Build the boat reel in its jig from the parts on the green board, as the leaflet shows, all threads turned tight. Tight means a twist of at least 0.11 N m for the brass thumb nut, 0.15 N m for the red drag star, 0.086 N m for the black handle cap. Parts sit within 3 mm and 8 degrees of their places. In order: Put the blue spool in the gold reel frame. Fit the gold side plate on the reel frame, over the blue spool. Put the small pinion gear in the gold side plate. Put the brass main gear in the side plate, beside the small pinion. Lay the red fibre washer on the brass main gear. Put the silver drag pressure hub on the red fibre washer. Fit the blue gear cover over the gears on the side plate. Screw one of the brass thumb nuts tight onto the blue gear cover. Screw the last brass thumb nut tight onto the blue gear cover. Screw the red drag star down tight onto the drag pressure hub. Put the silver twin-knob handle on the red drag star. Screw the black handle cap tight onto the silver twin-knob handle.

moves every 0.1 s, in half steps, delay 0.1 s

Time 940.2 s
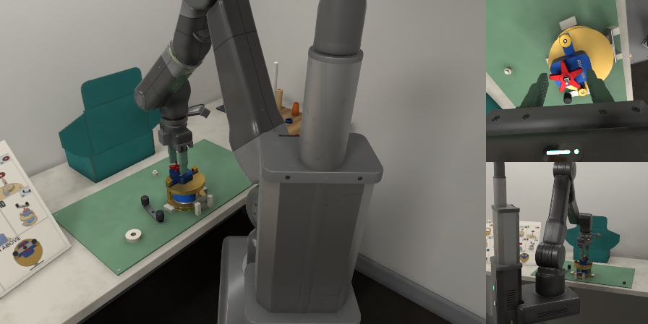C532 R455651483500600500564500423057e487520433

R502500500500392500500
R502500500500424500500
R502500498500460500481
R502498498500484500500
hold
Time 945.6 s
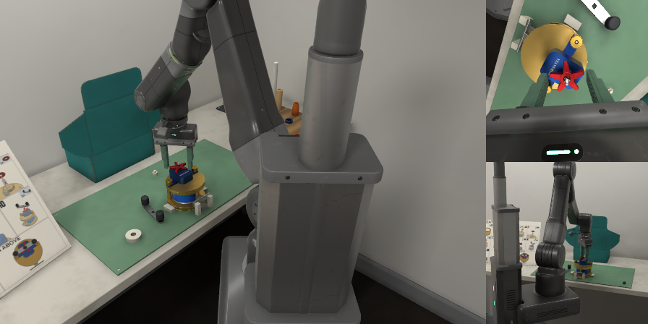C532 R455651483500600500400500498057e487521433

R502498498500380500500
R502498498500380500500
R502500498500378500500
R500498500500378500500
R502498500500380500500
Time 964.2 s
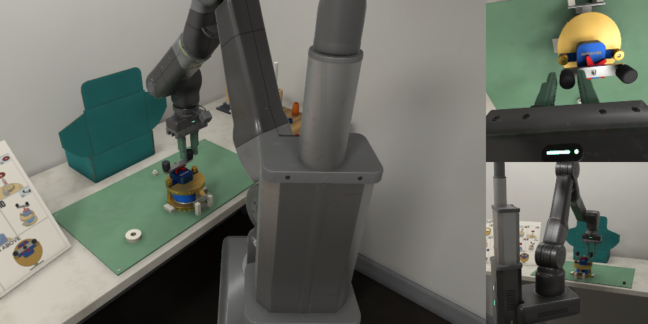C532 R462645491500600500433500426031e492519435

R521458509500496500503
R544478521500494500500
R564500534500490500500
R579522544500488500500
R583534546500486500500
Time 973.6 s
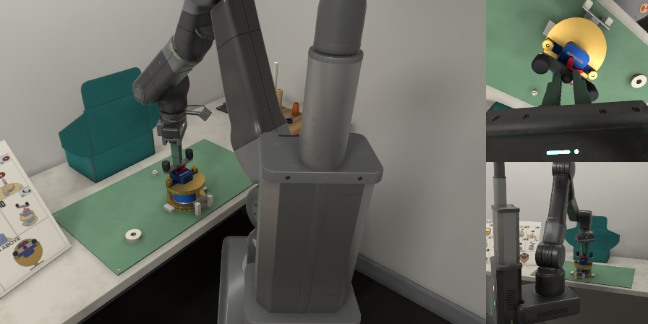C532 R455646483500600500485500401016e489519431

R502500500500622500500
R502500500500622500500
R502500500500620500500
R502500500502620500500
R502498498502622500500
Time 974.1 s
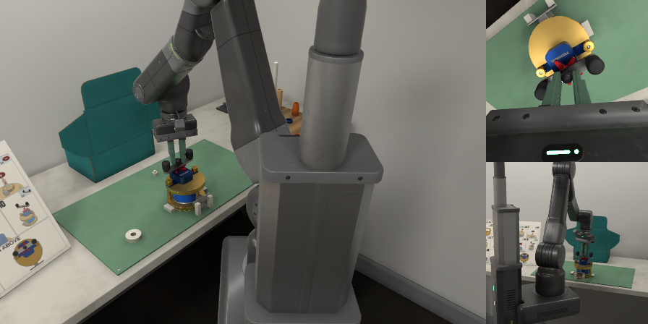C532 R455646483500600500405500470016e489519431

R502500498500622500500
R502500498500622502500
R502498498500622500500
R502498498500622500500
R500498498502622500500
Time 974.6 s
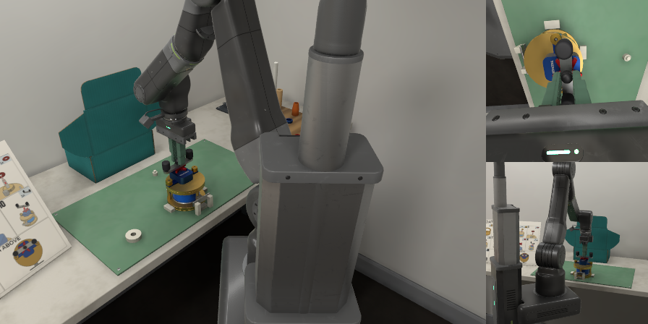C532 R456646483500600500431500573016e489519431

R500500498502622500500
R500500498500620502500
R500498498500614502500
R500498498502582500500
R500498500502544500510
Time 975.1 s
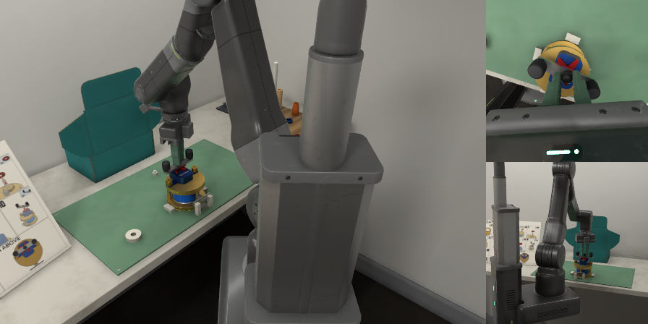C532 R456646483500600500533500594016e489519431

R500498500500516500505
R500498500500504500500
hold
hold
hold
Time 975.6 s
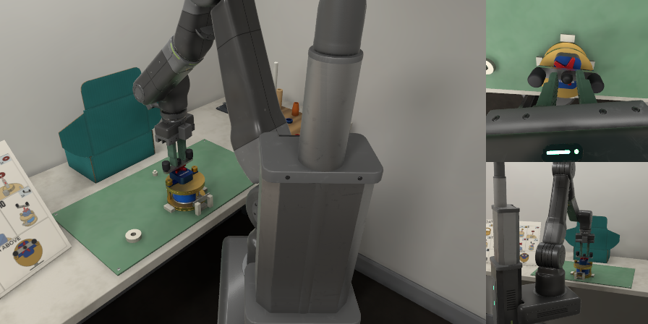C532 R455646483500600500551500586026e489519431

R502500498500492500500
R502500500500454500500
R500500500500412500500
R500498500500390500500
R502498498500386500500
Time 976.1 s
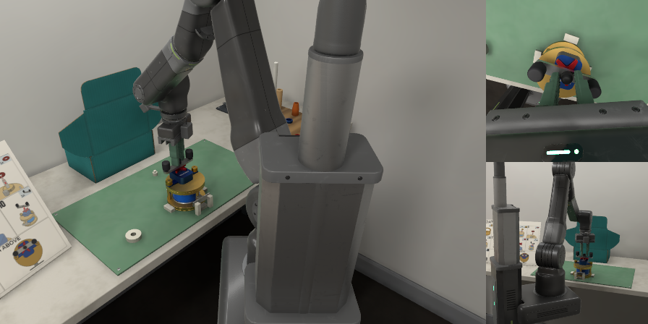C532 R455647483500600500521500598021e489519431

R502498498500386500500
R502500500500386500500
R502500500498386500500
R502498498498386500500
R502498498500386500500
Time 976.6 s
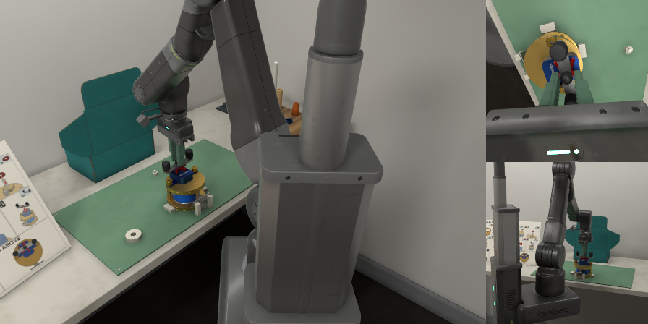C532 R455647483500600500433500574021e489519431

R502498498500386500500
R502500500500386500500
R500500500500386500500
R502500498500386500500
R502498498500386500500
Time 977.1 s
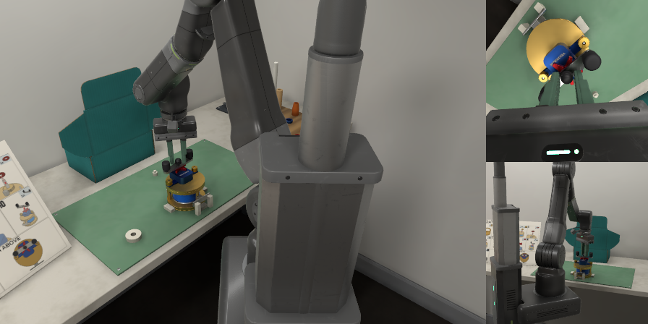C532 R455647483500600500405500469021e489519431

R502498500500386500500
R502498500500386500500
R502498498500386500500
R502498498500386500500
R502500498500386500500
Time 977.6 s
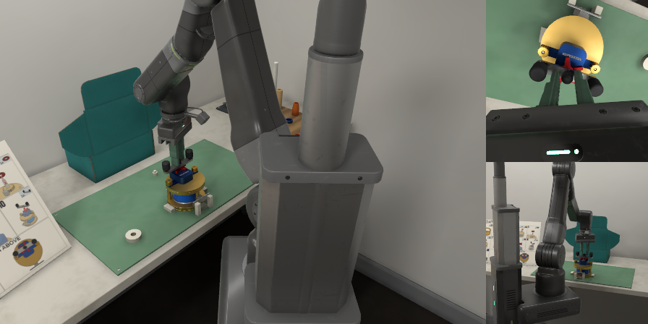C532 R455646483500600500469500405021e489519431

R502500500500386500500
R500500500500386500500
R500498500500386500500
R502498498500386500500
R502498498500392500486
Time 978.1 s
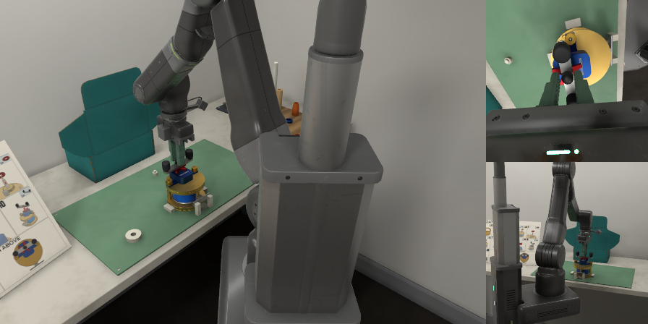C532 R455647483500600500574500433021e489519431

R502500498500424500500
R502500500500460500500
R502498500500484500500
hold
hold
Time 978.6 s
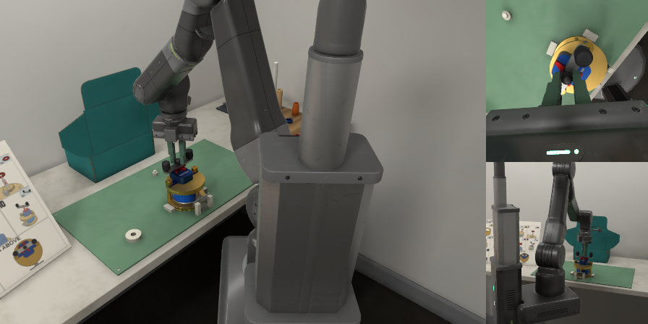C532 R455647483500600500599500485017e489519431

hold
hold
R500498498502546500500
R500498498502594500500
R500498498500614502500
R502498498500614502500
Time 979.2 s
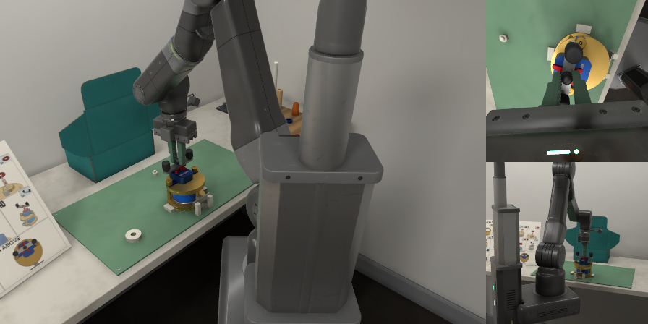C532 R455647483500600500584500445016e489519431

R502498500500614500500
R500498500500614500500
R500498500500614500500
R500498500500614500500
R500498500502614500500
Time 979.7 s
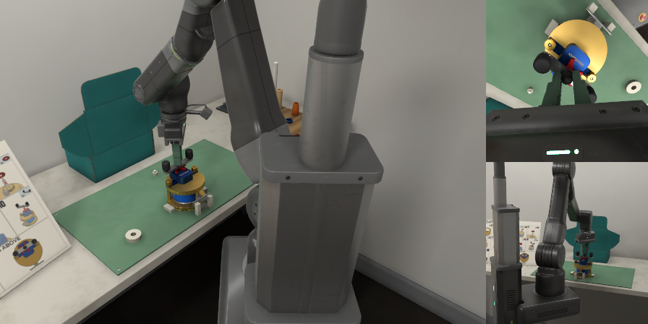C532 R455647483500600500495500400016e489519431

R500498500502614500500
R500498500502614500500
R500498500500614502500
R500498500500614502500
R502498500502614500500
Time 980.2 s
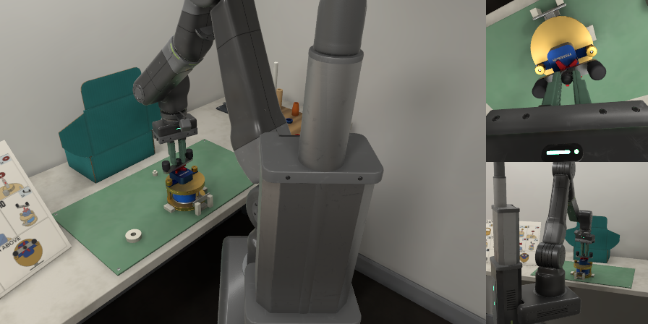C532 R455647483500600500411500455016e489519431

R502498500502614500500
R502498500500614500500
R502498500500614500500
R502498500502614500500
R502498500502614500500
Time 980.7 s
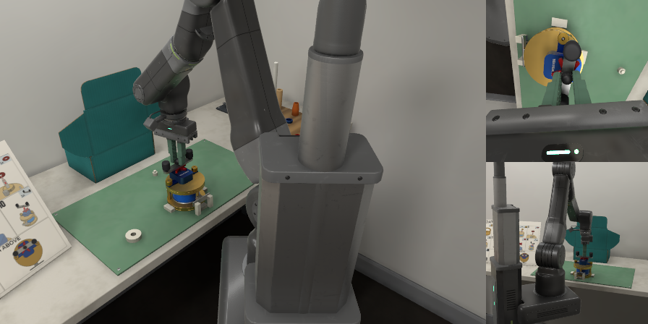C532 R455647483500600500416500555016e489519431

R502498500500614500500
R502498500500614502500
R502498500502614500500
R502498500502614500500
R502498500500608500500
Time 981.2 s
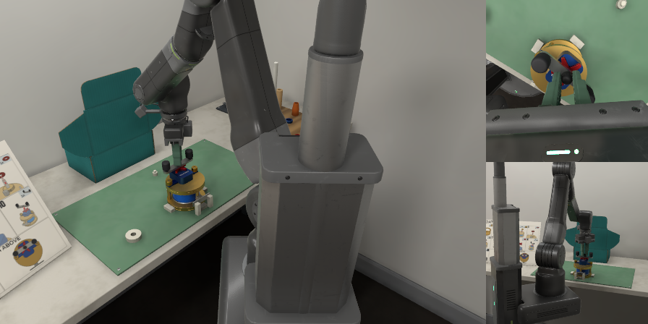C532 R455647483500600500505500600016e489519431

R502498500500576500500
R502498498500540500510
R502498498502516500505
hold
R502498498500500500500
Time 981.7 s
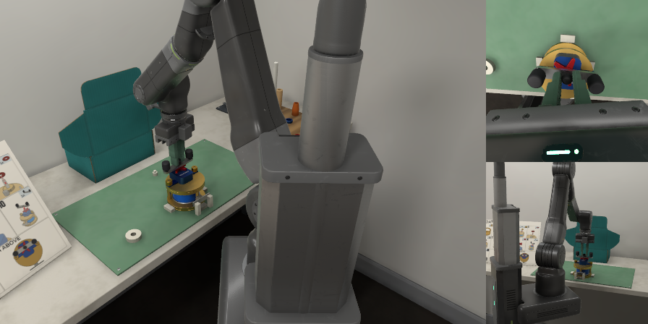C532 R455647483500600500551500586016e489519431

hold
hold
R502500500500492500500
R502500500500454500500
R502498500500412500500
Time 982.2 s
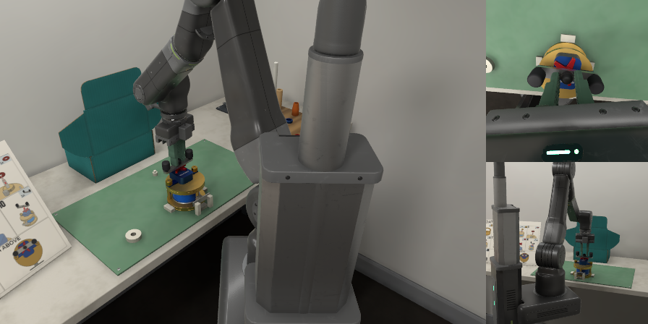C532 R455647483500600500546500589021e489519431

R502498498500390500500
R500498498500386500500
R500500498500386500500
R502500500500386500500
R502498500500386500500
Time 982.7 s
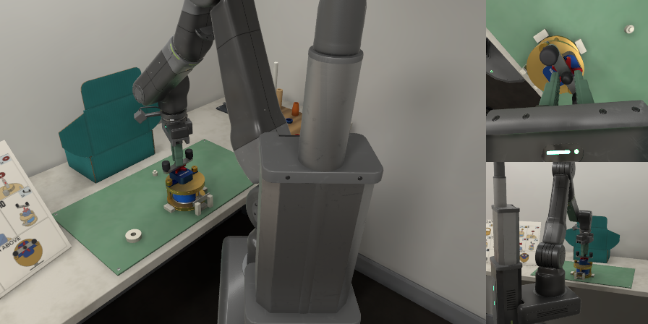C532 R455647483500600500450500587021e489519431

R502498498500386500500
R502498498500386500500
R502500498500386500500
R502500500498386500500
R502498500498386500500
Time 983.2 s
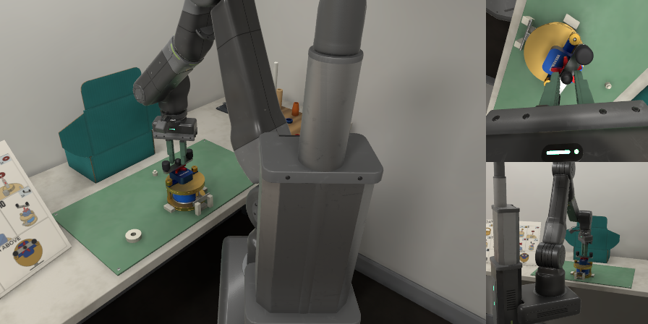C532 R455647483500600500400500500021e489519431

R502498500500386500500
R502498498502386500500
R502500498500386500500
R502500498500386500500
R500498500500386500500
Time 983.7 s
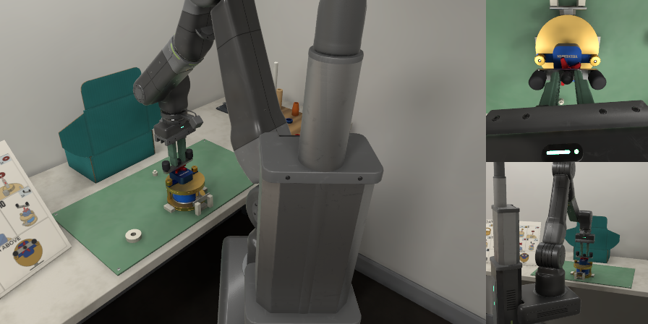C532 R455647483500600500450500413021e489519431

R500498498500386500500
R502498498500386500500
R502500500500386500500
R502498500500386500500
R502498500500386500500
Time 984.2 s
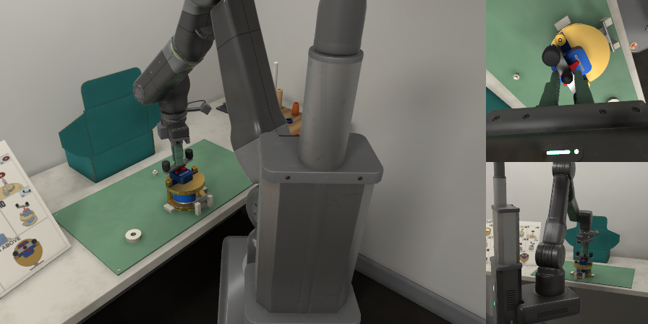C532 R455647483500600500550500413021e489519431

R502498498500386500500
R502500498500394500486
R502500498500424500500
R502500500500458500500
hold
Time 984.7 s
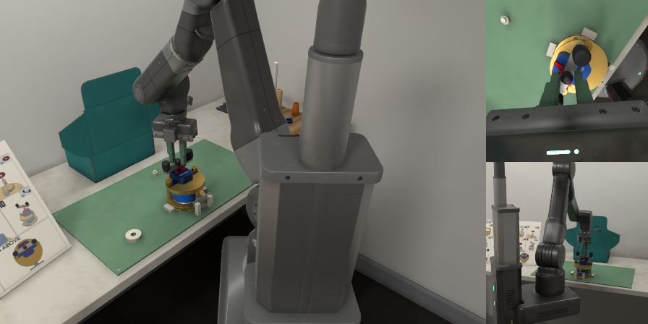C532 R455647483500600500598500482021e489519431

R502498500500496502500
hold
hold
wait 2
R502498498502546500500
R502498498502594500500
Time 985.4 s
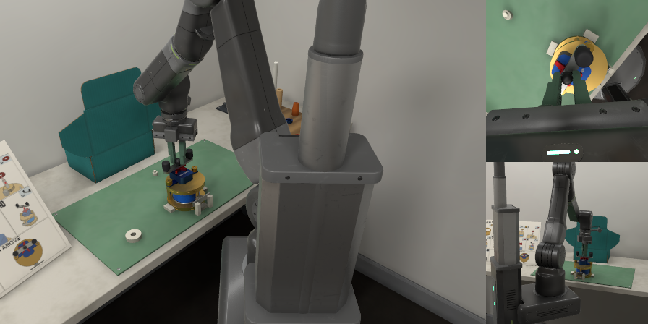C532 R455647483500600500599500486016e489519431

R500498498500614500500
R500498498500614500500
R500498498500614500500
R502498500500614500500
R502498500500614502500
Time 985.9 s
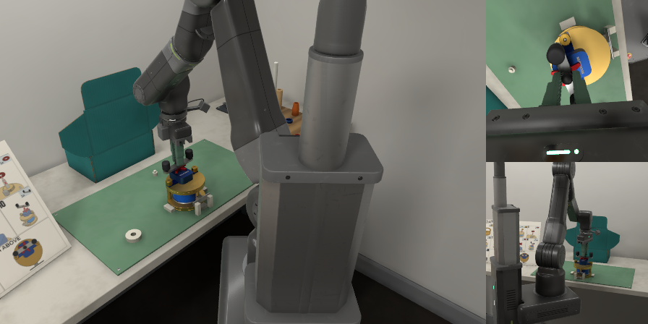C532 R455647483500600500545500411016e489519431

R500498500500614500500
R500498500500614500500
R500498500500614500500
R500498500502614502500
R500498500502614500500
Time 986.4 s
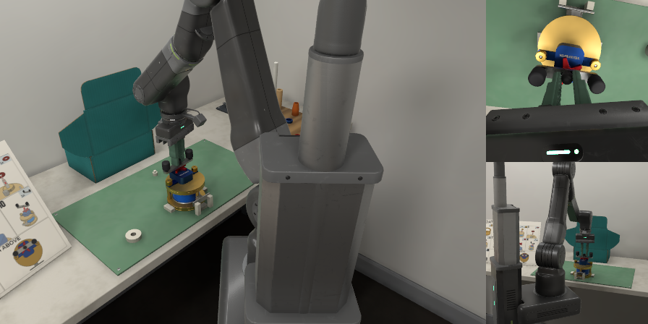C532 R455647483500600500445500416016e489519431

R502498500500614500500
R502498500500614500500
R502498500502614500500
R502498500502614500500
R502498500502614500500
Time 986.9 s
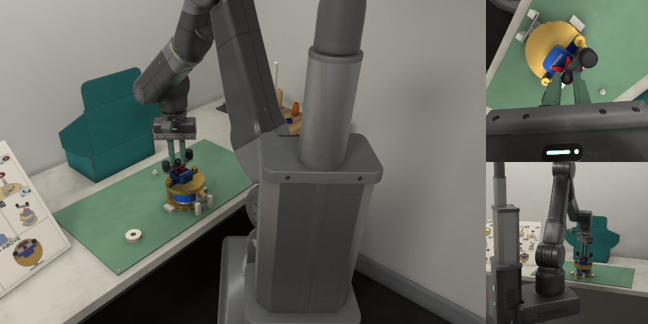C532 R455647483500600500400500505016e489519431

R502498500500614502500
R502498500500614502500
R502498500502614500500
R502498500502614500500
R502498500500614500500
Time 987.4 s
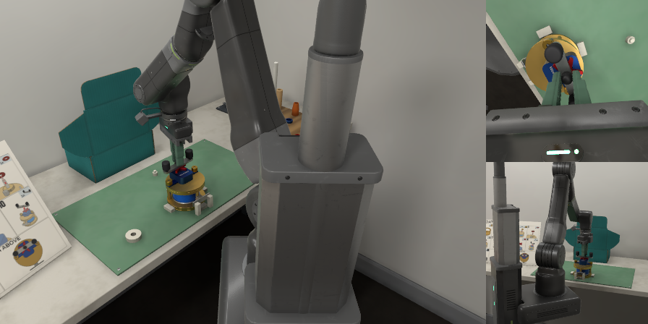C532 R455647483500600500455500589016e489519431

R502498498500614500500
R502498498500608500500
R502498498500576500500
R502498498500540500510
R502498498500516500505
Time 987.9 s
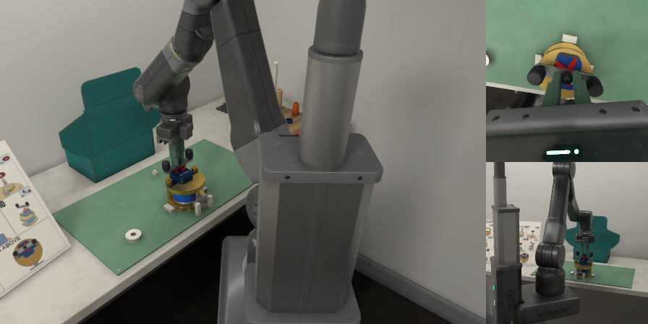C532 R455647483500600500545500589016e489519431

hold
hold
hold
hold
R502500500500492500500
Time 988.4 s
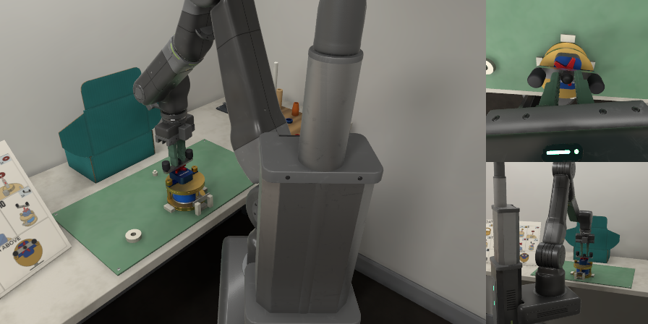C532 R455647483500600500551500586021e489519431

R502500500500454500500
R502498500500412500500
R500498498500390500500
R500498498500386500500
R502500498500386500500
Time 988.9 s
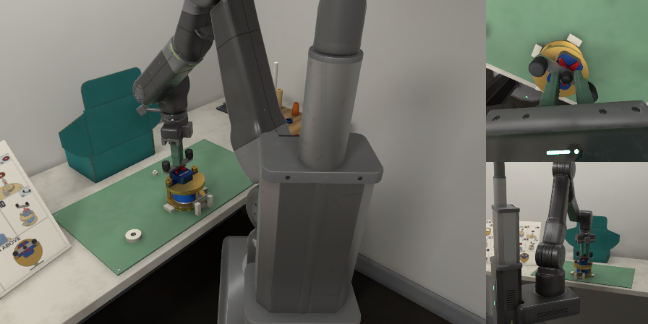C532 R455647483500600500500500600021e489519431

R502500500500386502500
R502498500500386502500
R502498498500386500500
R502498498500386500500
R502500498500386500500
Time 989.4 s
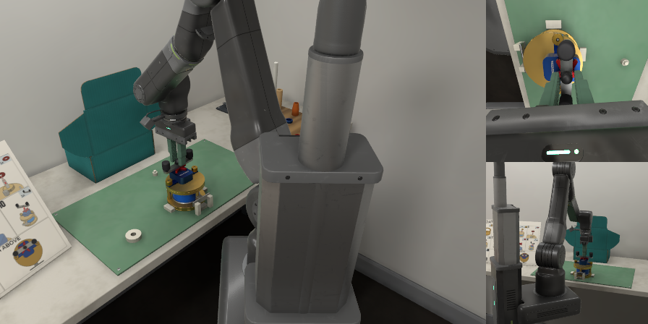C532 R455647483500600500413500550021e489519431

R502500500500386500500
R502498500500386500500
R502498500500386500500
R502498498500386500500
R502500498500386500500
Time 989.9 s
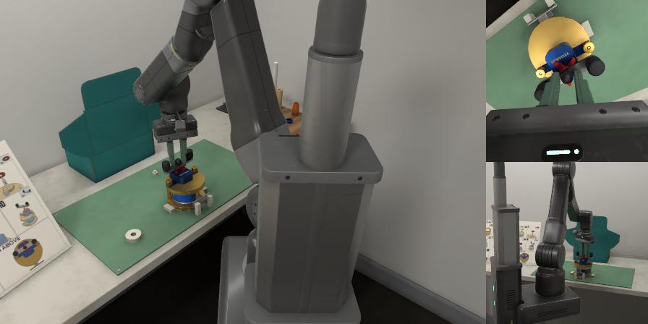C532 R455647483500600500413500450021e489519431

R502498498500386500500
R502498500500386500500
R500498500500386500500
R500500498500386500500
R502500498502386500500
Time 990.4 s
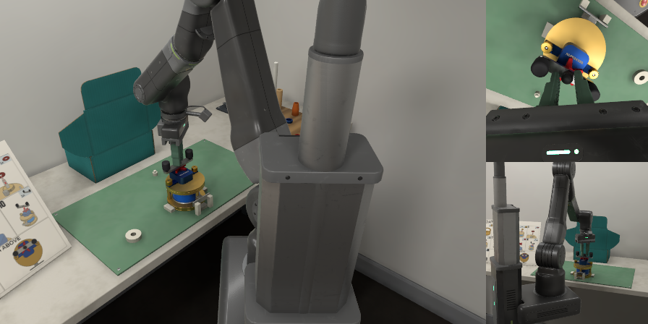C532 R455647483500600500500500400021e489519431

R502500498502386500500
R502498500500386500500
R502498500500386500500
R502498500500394500486
R502498498500424500500
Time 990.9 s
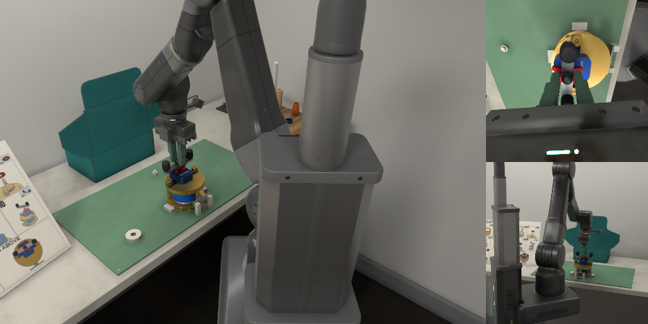C532 R455647483500600500587500450021e489519431

R502500498500458500500
R502500498500484500500
hold
hold
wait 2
R502500498500546500500
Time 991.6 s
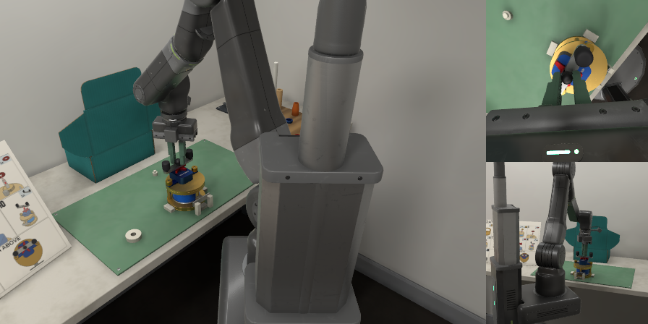C532 R455647483500600500599500485016e489519431

R502500498500592500500
R502500498500612500500
R502500498500614500500
R502500498500614500500
R502500498500614500500
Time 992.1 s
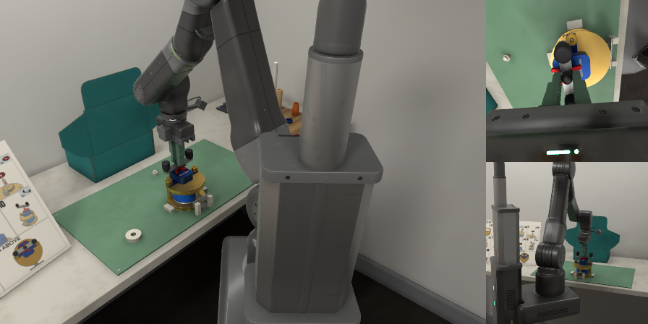C532 R455647483500600500563500422016e489519431

R502500498500614500500
R502500500500614500500
R502500500500614500500
R502500498500614500500
R502500498500614500500
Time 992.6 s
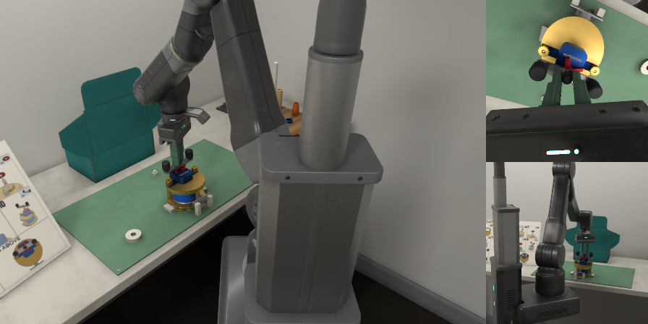C532 R455647483500600500464500407016e489519432

R502500498500614500500
R502500498500614500500
R502500500500614500500
R502500500500614500500
R502500500500614500500
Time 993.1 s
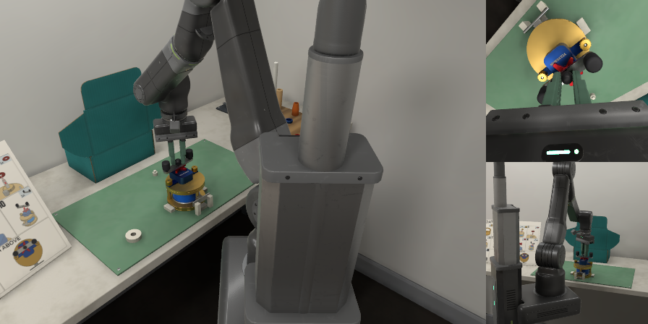C532 R455647483500600500401500484016e489519431

R502500498500614500500
R502500498500614500500
R502500498500614500500
R502500498500614500500
R502500498500614500500
